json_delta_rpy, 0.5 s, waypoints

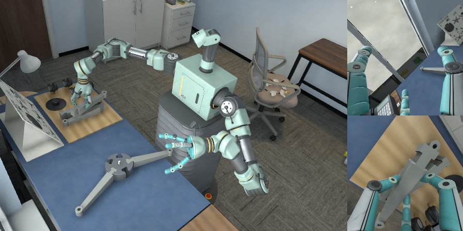R 479 -437 113, 8 2 -100, 26 -97 0, 50, tips 0 -20 149, 31 24 147, -31 23 147. L 477 248 366, 88 -47 -8, -47 -88 -4, 142, tips 0 82 147, 71 -41 147, -71 -41 147. Base. Camera 992 732 1172, -55 -51 -66, -75 65 12

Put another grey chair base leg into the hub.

{"right": {"position": {"x": -21.5, "y": 223.8, "z": 9.3}, "rotation": {"roll": 0.5, "pitch": 0.1, "yaw": 28.2}, "grip": 0.24, "thumb": {"thumb_x": 0.0, "thumb_y": 13.2, "thumb_z": -5.1}, "index": {"index_x": -0.1, "index_y": -8.6, "index_z": -0.7}, "middle": {"middle_x": 0.1, "middle_y": -6.9, "middle_z": -0.7}}, "left": {"position": {"x": -0.3, "y": 0.7, "z": 0.0}, "rotation": {"roll": -0.1, "pitch": 0.0, "yaw": 0.0}, "middle": {"middle_x": -0.1, "middle_y": 0.0, "middle_z": 0.0}}}
